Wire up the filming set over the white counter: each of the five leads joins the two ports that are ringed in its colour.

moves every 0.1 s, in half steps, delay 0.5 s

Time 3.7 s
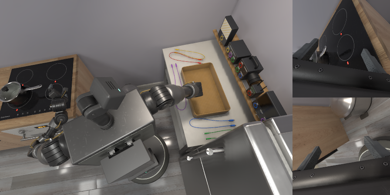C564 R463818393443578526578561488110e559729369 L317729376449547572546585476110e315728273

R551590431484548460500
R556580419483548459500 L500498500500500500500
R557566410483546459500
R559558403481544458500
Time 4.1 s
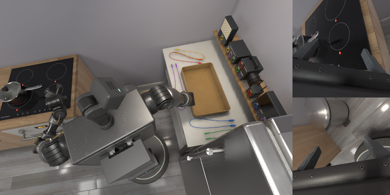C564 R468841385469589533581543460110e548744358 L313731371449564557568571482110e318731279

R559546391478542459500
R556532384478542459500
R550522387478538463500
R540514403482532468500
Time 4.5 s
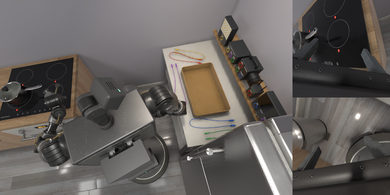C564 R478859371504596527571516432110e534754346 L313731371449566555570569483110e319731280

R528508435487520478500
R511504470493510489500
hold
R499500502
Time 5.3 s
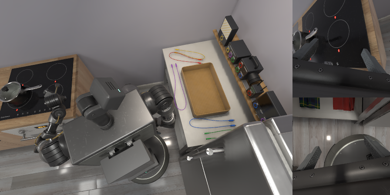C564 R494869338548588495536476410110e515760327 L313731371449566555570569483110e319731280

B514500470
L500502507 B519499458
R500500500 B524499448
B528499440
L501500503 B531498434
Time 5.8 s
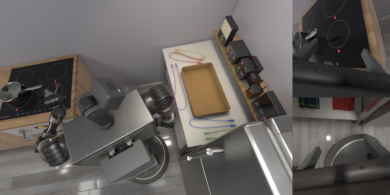C564 R495869338548588495535476410110e515760327 L313731372449566556570569483110e319731282

L502500501 B533498425
R502502501 B535497423
L503500502 B536497422
B537497421
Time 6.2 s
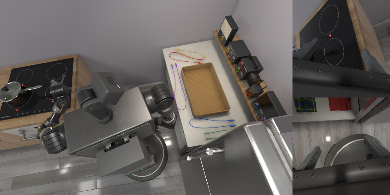C564 R498869340546588489523476406110e517760326 L323731399457566562567569473110e316731313

B536497423
B534498428
B532498432
B528498440
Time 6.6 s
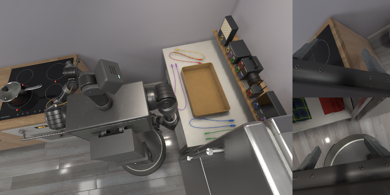C564 R504869341543588479501476403110e520760323 L347731438472566570560569459110e321731357

B524498446
L499498497 B519499459
B514499470
L496498495 B509499480
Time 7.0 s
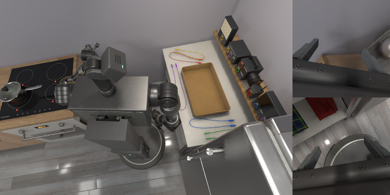C564 R510869342538588470482476405110e522760322 L375731468486566574550569448110e332731389

L495498497
R499498502 L495498497 B501499495
B501499491
B501499483
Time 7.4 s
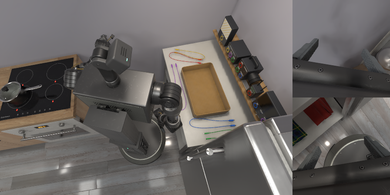C564 R515869342532588465467476409110e523760320 L402731488498566575541569440110e346731416

B501499477
L503500502 B502499470
R501500498 L503500499 B503499464
B503499458
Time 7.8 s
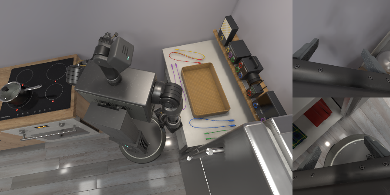C564 R516869342531588464463476410110e523760319 L408731491501566575539569439110e350731422

L502500501 B503499454
B503499447
B503499443
L503500499 B504499437
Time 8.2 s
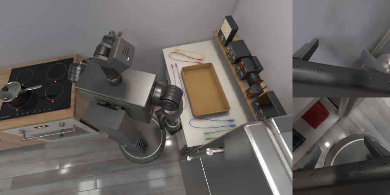C564 R517869338529588462458476413110e522760315 L418731494506566575535569437110e356732428

B504499434
B505499430
R498500499 B505499426
B505499423
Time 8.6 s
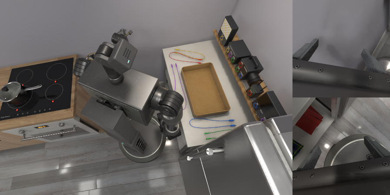C564 R518869328522588458445476420110e519760303 L445731498518566573525569432110e376731445

B504499420
B505499417
B505499415
L501500498 B505499415
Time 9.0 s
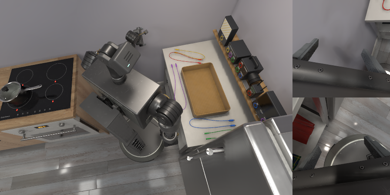C564 R517869317515588454431476431110e515760294 L475731497530566569512569429110e395731456

B505499414
B505498412
B505498414
R501500498 B505498416
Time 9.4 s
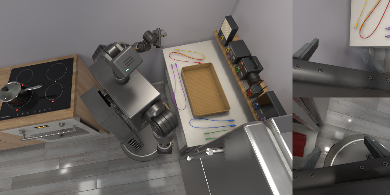C564 R512869302502588452416476452110e502760278 L520731486548566558493569428110e436731468

B505498416
B505498419
B505498421
B504498424
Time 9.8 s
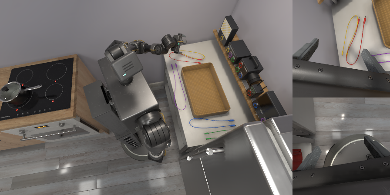C564 R503869288490588453406476475110e488760268 L558731464561566544474569432110e472731469

B504498426
B503498430
B503498434
B503498438
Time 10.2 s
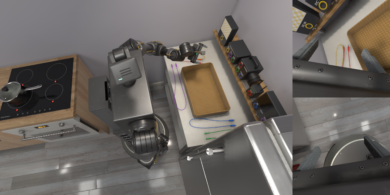C564 R492869278478588457403476499110e472760262 L589731435570566528459569440110e506731461

L499498502 B503498442
B503498450
B503498455
B502498461
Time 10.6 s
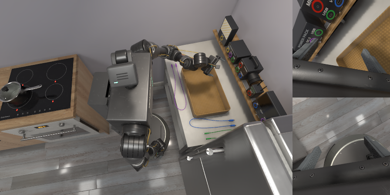C564 R482869272471588462405476517110e462760260 L607731408574566514448569449110e527731451

R502500501 L499500502 B501498467
B501498473
B501498479
B501498486
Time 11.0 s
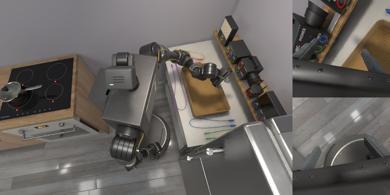C564 R472869268465588468409476534110e450760260 L618731381575566501440569459110e547731437

L501500503 B501498492
hold
hold
hold
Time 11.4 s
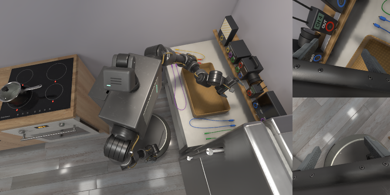C564 R466869267462588471413476542110e443760261 L623731365575566494436569465110e557731428

hold
hold
L497510486489492498460 B500500500
L493518470477482495460
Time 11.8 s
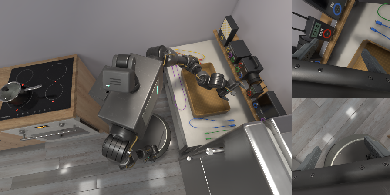C564 R464869267461588473414476545110e441760262 L624731361575566492436569467110e560732425

L488526455466472494460
L486532450461468495460
L485536444456466495460
L485540444456466495460
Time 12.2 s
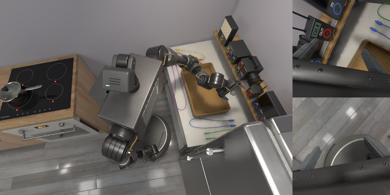C564 R464869267461588472414476545110e441760262 L624731361575566492436569466110e559732425

L487542445455466496469
L488550443453466500500
L492560439453468504500
L497566440455470508500
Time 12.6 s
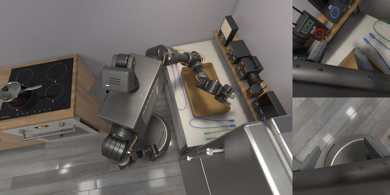C564 R464869267461588472414476545110e441760262 L621737351579560492449558437054e566723428

L503578441458470515500
L509586442460470520500
L519592449470474526500
L527592460480478530500
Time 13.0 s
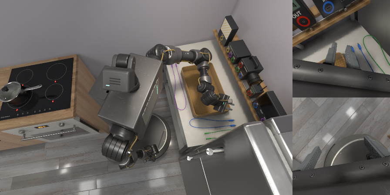C564 R464869267461588472414476545110e441760262 L619745341582556493466540415023e575714423

L527584474487482529500
L523570481492486525500
L515542490495492516500
L507518497
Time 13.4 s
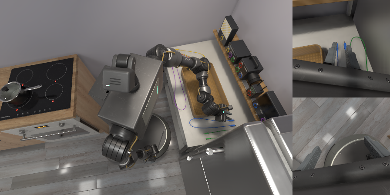C564 R464869267461588472414476545110e441760262 L622763328576565494484509402023e569729408

hold
hold
hold
hold
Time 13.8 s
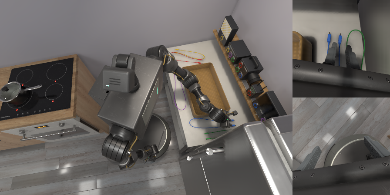C564 R464869267461588472414476545110e441760262 L626777324564576496493500400023e554744394

L506506509499488506505
L514512520497474512500
L520518529497460517500
L524522533497454520500
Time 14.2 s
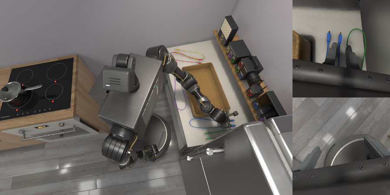C564 R464869267461588472414476545110e441760262 L626777324564577496494500400023e554744393

L526524534496450521500
L522522532496452521500
L517514522499468513500
L509504508501490503500
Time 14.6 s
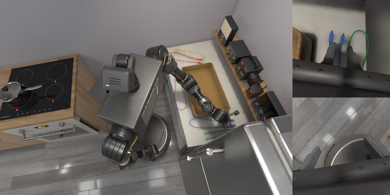C564 R464869267461588472414476545110e441760262 L628779326560580502505498400028e554744391

L497490489503516490500
L487480476504536482500
L480476467505548477500
L479476466505550477500
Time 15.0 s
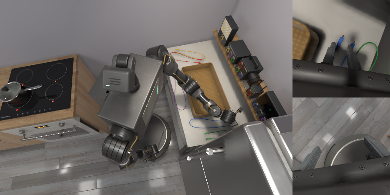C564 R464869267461588472414476545110e441760262 L632783333546587517536499407028e556741382

L481480470504542482500
L484484476502534485500
L490490485501520491500
hold
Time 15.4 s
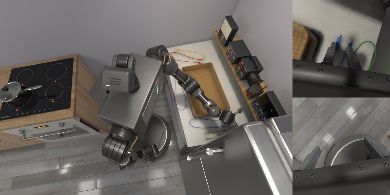C564 R464869267461588472414476545110e441760262 L632781330553584512524499403028e557741383

L499500497
hold
hold
L519524500500502500500
